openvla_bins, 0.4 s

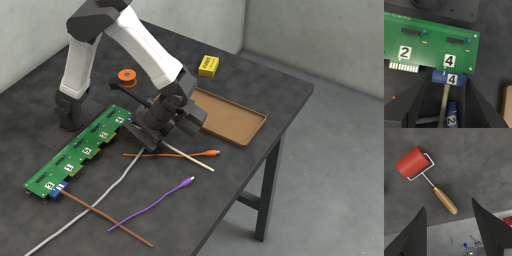R -360 383 828, 5 70 71, 56 -61 56, 75. L -165 -12 1356, -43 42 80, 54 -59 60, 62. Camera 1775, 0 -71 -71

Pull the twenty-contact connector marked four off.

128 128 128 128 128 128 255 128 128 128 127 129 127 128
